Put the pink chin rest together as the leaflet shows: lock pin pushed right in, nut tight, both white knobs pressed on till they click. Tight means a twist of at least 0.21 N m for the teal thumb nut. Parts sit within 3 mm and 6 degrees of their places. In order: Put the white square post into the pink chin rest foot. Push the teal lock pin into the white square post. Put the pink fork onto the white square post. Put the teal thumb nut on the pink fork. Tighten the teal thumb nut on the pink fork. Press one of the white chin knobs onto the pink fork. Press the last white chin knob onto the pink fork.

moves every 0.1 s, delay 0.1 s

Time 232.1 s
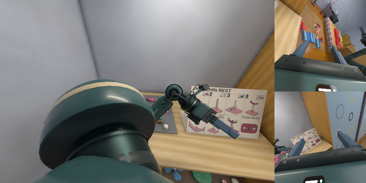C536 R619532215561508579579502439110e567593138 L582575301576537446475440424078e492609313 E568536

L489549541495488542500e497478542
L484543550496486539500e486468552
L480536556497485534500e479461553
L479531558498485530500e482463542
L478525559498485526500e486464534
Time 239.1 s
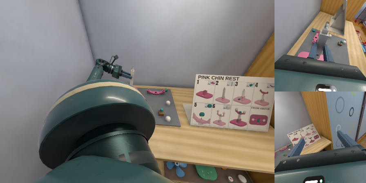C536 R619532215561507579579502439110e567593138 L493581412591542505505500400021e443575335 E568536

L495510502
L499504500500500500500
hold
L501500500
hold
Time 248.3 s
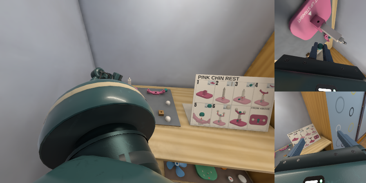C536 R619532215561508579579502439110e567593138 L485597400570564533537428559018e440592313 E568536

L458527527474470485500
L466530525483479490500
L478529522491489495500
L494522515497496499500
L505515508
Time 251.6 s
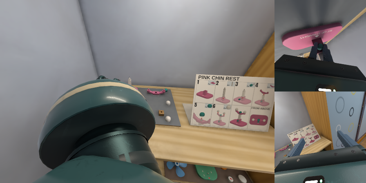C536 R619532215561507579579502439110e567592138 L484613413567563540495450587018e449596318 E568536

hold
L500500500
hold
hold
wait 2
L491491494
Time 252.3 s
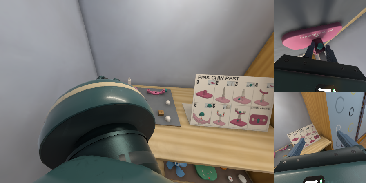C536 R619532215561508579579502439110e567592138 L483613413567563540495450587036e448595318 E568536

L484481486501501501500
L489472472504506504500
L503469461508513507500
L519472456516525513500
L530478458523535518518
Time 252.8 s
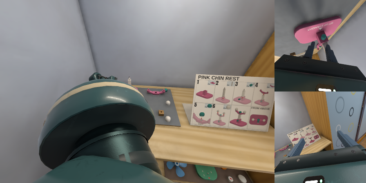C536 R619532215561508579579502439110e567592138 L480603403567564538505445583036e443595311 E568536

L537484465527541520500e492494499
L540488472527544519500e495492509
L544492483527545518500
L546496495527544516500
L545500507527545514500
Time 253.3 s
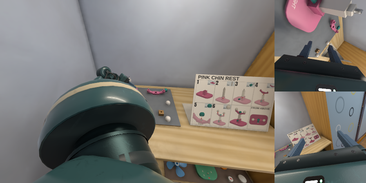C536 R619532215561508579579502439110e567592138 L498594387565572522568431525054e438590313 E568536

L542504517527546512500
L538507524527546511500
L535509529526546510500
L532510532526547509500
L529511534525546508500
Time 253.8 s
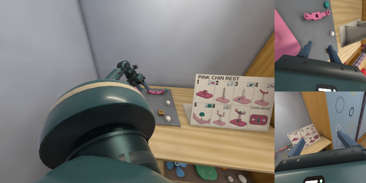C536 R619532215561508579579502439110e567592138 L520597395560580506564457436054e445578335 E568536

L524511530520538506500
L520510526516530504500
L519511523514526502500
L518512522511522502500e528480519
L517513520507515501500
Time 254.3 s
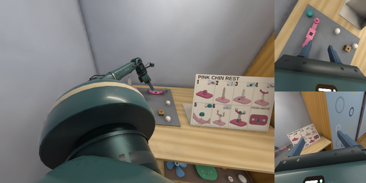C536 R619532215561508579579502439110e567592138 L531602408552585498515489402054e458562352 E568536

L517514519505509500500
L517515517504506500500
L516515512
L513515507501501500500
L508510503
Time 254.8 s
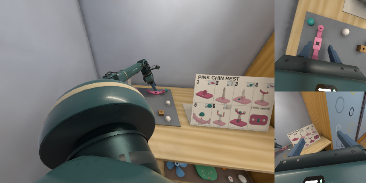C536 R619532215561508579579502439110e567593138 L540609418550586496492499400054e474562357 E568536

L503504501
hold
hold
hold
L501509501
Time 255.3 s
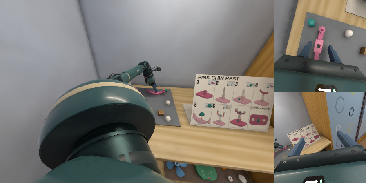C536 R619532215561508579579502439110e567593138 L543613419550586496492500400054e477563356 E568536

L502517502500499500500
L503521502
L503518501
L503513500
L502509500500500500460
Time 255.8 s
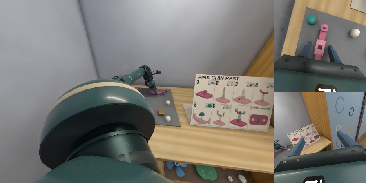C536 R619532215561508579579502439110e567593138 L544621419550586496493500400054e480566356 E568536

L501505500500500500460
L500503500500500500460
L500502500500500500460
L500500500500500500466
hold
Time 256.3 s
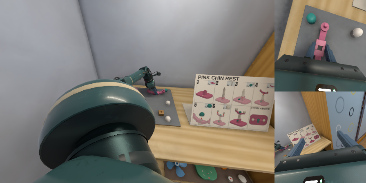C536 R619532215561508579579502439110e567593138 L544623420550586496493500400032e482567356 E568536

hold
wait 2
L499489500
L498478500500498500500
L492472499500493500500
L487472497500488499500
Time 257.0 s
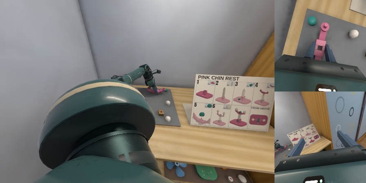C536 R619532215561508579579502439110e567593138 L543617420550586498495500400031e479565356 E568536

L486472497500485499500
L487475496499483500500e467479497
L488480496499482500500e474492494
L487484498500480500500
L486485499500479500500
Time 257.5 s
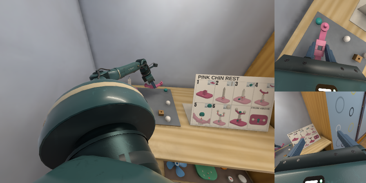C536 R619532215561507579579502439110e567592138 L537605418550586511521500402031e462556355 E568536

L486484498500479500500
L480479497499471501500
L470471496499459501500
L464465494500452500500
L461465493500450500500
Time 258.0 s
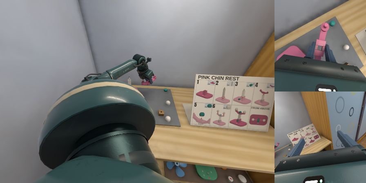C536 R619532215561508579579502439110e567593138 L525592416535586536572500430031e452561349 E568536

L460465492500450500500
L459466491499452501500
L460471489499463501500
L463478489499478501500
L473492491499490501500
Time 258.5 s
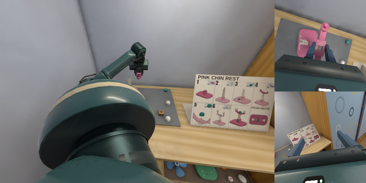C536 R619532215561508579579502439110e567593138 L505576411501586551600499499031e449562347 E568536

L485505495
L495509498500499500500
L499505499500500500500
hold
hold
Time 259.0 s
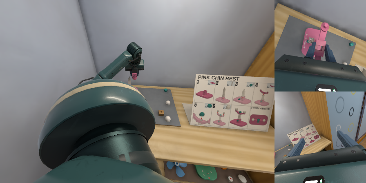C536 R619532215561508579579502439110e567593138 L499576409498586550600500505031e447566344 E568536

hold
L491501505
L482502510
L479503512
L482502510500499500500
L487502507
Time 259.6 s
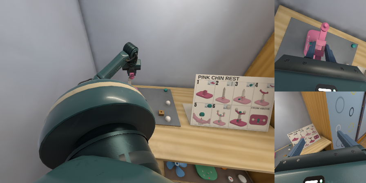C536 R619532215561508579579502439110e567593138 L494577413498587550600500505031e446568342 E568536

L492504505
L496506503
L499508501
L500511499
L500512499
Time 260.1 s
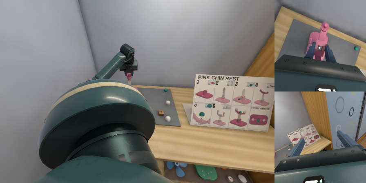C536 R619532215561508579579502439110e567593138 L490580415497587550600500506031e445569341 E568536

L500513500
L500512500
L500510500
L500508500
hold
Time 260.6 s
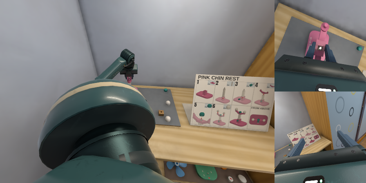C536 R619532215561508579579502439110e567593138 L490586415497587550600500506031e444571339 E568536

L500504500499500500500
L500504500
hold
L500504500499500500518
L500502500
L500499501500500500500
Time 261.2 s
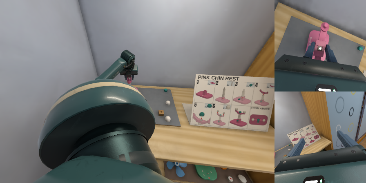C536 R619532215561508579579502439110e567593138 L490587415497587550600500505040e444571339 E568536

L500497500501500500500
hold
hold
hold
L500489494
L503479489
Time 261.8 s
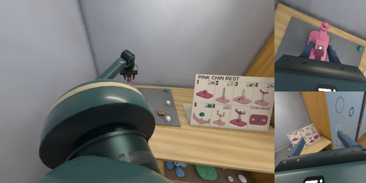C536 R619532215561508579579502439110e567592138 L490586415497586550600500506049e444571339 E568536

L519480488502504500500
L537488493504509500500e505489510
L550503501507516499500
L557514509510523498503
L559521512512527497500
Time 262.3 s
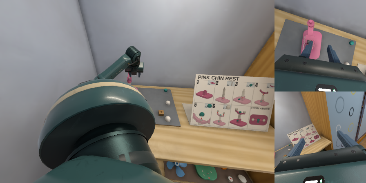C536 R619532215561508579579502439110e567593138 L503580412504583555600500493049e446568342 E568536

L559522513512527496500
L558524512510524496500
L557524512508520496500e513488514
L549521510505512497500e517482518
L540518508502505498500e520475520
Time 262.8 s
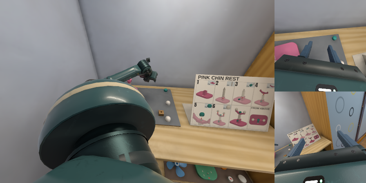C536 R619532215561508579579502439110e567593138 L533592418533571562588500452052e451565346 E568536

L534516507e523465522
L529515507e523467519
L521513508e520487511
L518511508e518510504
L519511507e520525500
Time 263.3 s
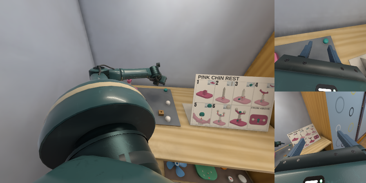C536 R619532215561508579579502439110e567592138 L549599421537570562586500449052e462552356 E568536

L520512506
L523516508
L525521511501500500500
L522521511
L514517508
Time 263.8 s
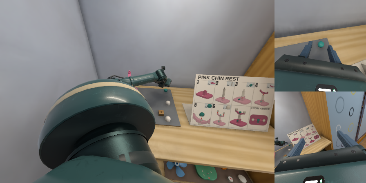C536 R619532215561508579579502439110e567593138 L561608426537570562586500449052e475567355 E568536

L506509505
hold
L500500501
hold
hold
hold
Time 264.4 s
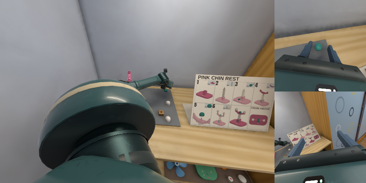C536 R619532215561508579579502439110e567593138 L564612429537569562586500449052e481571354 E568536

L501508503
L501516505
L502520505
L502517505
L502512503
L501508502500500500460
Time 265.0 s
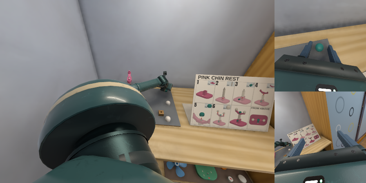C536 R619532215561508579579502439110e567593138 L565619431537569562586500449052e484574352 E568536

L500505501500500500460
L500503501500500500460
L500501500500500500461
hold
hold
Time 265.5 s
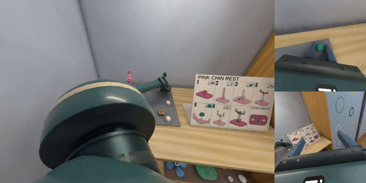C536 R619532215561508579579502439110e567593138 L565622431537569562586500449029e486575352 E568536

hold
L498489500
L495476500
L482464498500498500500
L469460496500495500500
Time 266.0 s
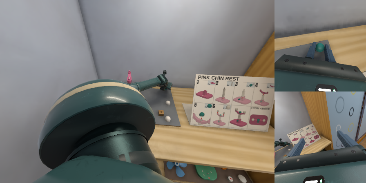C536 R619532215561508579579502439110e567593138 L564616431537569562586500449029e484573353 E568536

L459463495500492500500
L456469494499490500500
L458476494499489500500e468434508
L469481494499491500500e485413508
L474486494499493501500e499414503
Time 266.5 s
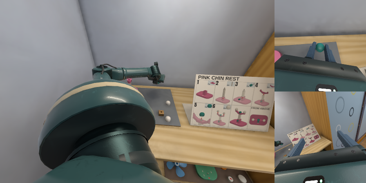C536 R619532215561507579579502439110e567593138 L544598428527569567593500463029e464551357 E568536

L472486497499492501500
L468485496499492500500
L458480495499489500500
L447472493500486500500
L442469492500484501500
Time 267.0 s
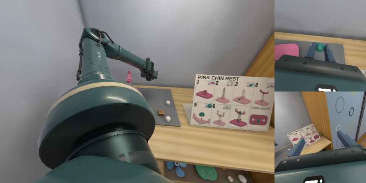C536 R619533215561508579579502439110e567593138 L526589426516569570598499478029e463516354 E568536

L441469492499484501500
L442471492499486501500e489459469
L443473491500488501500e489465469
L449482491500492501500e488474472
L458492493499496500500
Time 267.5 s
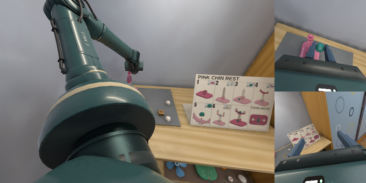C536 R619532215561507579579502439110e567593138 L496574421498569572600500502029e456493339 E568536

L473505496499498500500
L487510499
L497509500
L499503500
hold
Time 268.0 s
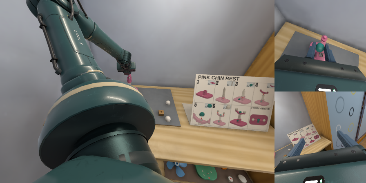C536 R619532215561508579579502439110e567592138 L486576420497570572600500505029e452490334 E568536

hold
hold
L505501493
L509501487501500500500
L509502488
L506503492
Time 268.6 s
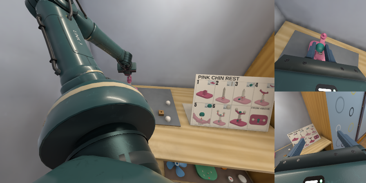C536 R619532215561508579579502439110e567592138 L488576417496569572600500505029e451491334 E568536

L503506496
L501507499
hold
L500502500
hold
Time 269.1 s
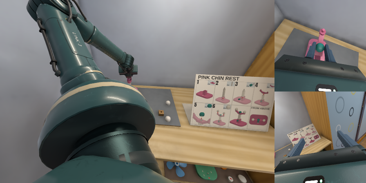C536 R619532215561508579579502439110e567592138 L490579415497569572600500505029e450493335 E568536

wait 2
L500502500
L500504500500500501512
hold
L500501500500500500500
L500500500
